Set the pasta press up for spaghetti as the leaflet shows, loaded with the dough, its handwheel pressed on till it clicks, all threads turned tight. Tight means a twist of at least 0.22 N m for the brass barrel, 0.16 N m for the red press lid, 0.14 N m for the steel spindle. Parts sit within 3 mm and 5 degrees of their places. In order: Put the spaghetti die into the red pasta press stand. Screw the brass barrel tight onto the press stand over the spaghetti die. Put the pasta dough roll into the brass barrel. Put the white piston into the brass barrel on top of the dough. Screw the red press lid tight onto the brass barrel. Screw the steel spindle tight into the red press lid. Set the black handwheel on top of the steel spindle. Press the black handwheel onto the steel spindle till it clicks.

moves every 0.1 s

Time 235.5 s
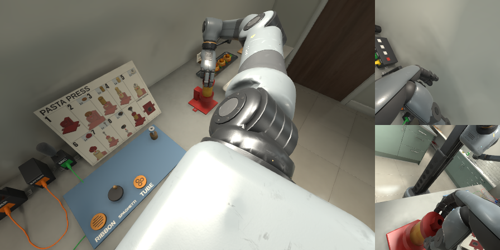C555 R527625403500600500486500401052t519510624i527580624m506578624r486543556e548549351 L373547232507497600593464493096t517513622i529394623m506393625r482393621e446591131 E444555

Rt501499500i500501500m500501500
Rt500499500i500502500m500502500
Rt500499500i500502500m500503500
Rt500498500i500503500m500503500
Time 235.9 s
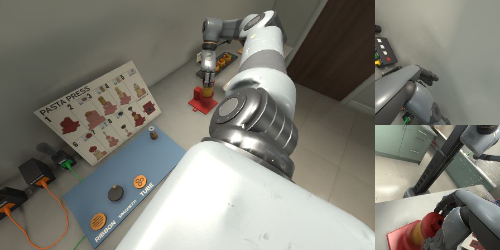C555 R528625403501600500487500401057t519507624i527582624m506581624r486543556e548549351 L373547232507497600593464493096t517513622i529394623m506393625r482393621e445591131 E444555

Rt499492500i501509500m500512500r500498504
Ri501509500r500497506
Rt498496500r500498507
Rt498500500m500502500r500499506
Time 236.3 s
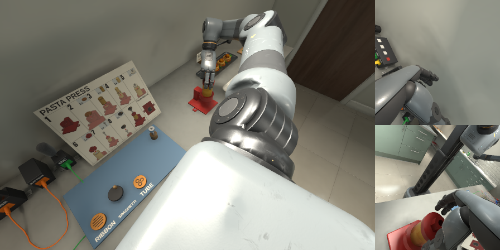C555 R528625403501600500487500401074t518500624i528591624m506592624r487540563e548549351 L373547232507497600593464493096t517513622i529394623m506393625r482393621e446591131 E444555

Rr500500504
hold
Rt500501500r500500501
Rr500500501
hold
R500500500500497501500t500501500i500498500m500499500
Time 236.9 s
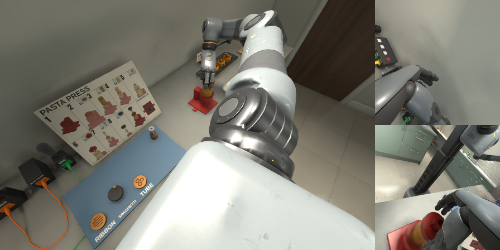C555 R528625403501600500487500401073t517502624i528591624m506592625r487540566e548549351 L373547232507497600593464493096t517513622i529394623m506393625r482393621e445591131 E444555

R500500500500491501500t500506501i500496501m500497500r500500499
R500500499500487500500t500501500i500498500m500499500r500499500
R500500499500485500500i500501500r500500501
R500500500500488500500r500500501
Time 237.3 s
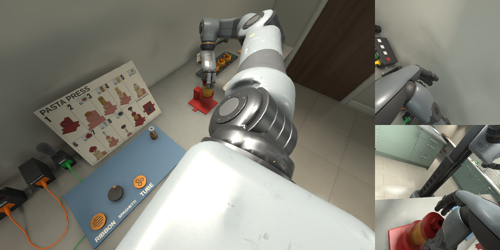C555 R528625403499600500504500400069t517504624i527588625m506590625r487540567e547548351 L373547232507497600593464493096t517513622i529394623m506393625r482393621e445591131 E444555

R500499500500494500500
hold
R501500500
hold
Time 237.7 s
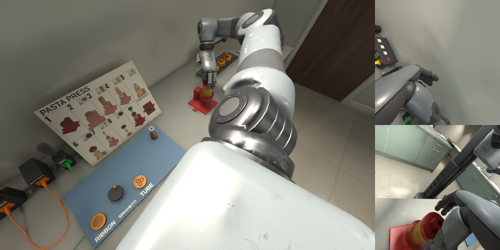C555 R528625403499600500510500400070t517503624i527590625m506590625r487540567e546548352 L373547232507497600593464493096t517513622i529394623m506393625r482393621e445591131 E444555

Rt500504500i500495500m500495500
hold
Rt500504500i500495500m500495500
Rt500504500i500495500m500495500
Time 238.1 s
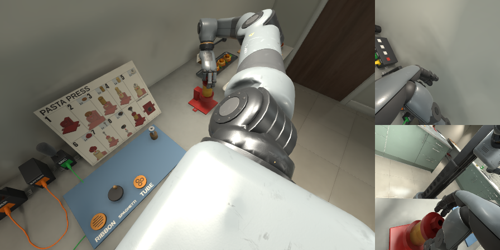C555 R528625403499600500510500400062t517507624i527585625m506585625r487540567e546548352 L373547232507497600593464493096t517513622i529394624m506393625r482393621e446591131 E444555

Rt500504500i500495500m500495500
Rt500499500i500495500m500495500
Ri500495500m500495500
Ri500499500m500495500
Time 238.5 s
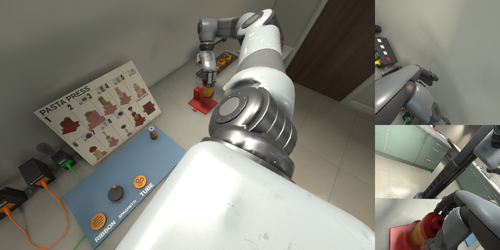C555 R528625403499600500510500400056t517507624i527579625m506579625r487540567e546548352 L373547232507497600593464493096t517513622i529394623m506393625r482393621e445591131 E444555

Rm500499500
Rt500507500i500497500m500498499r500500499
Rt501514499i500494499m500495498r500500497
Rt501518499i499491499m500492498
R500500500500503500500r500500497
R500500500500508500500t501518498i499489499m500490498r500500497
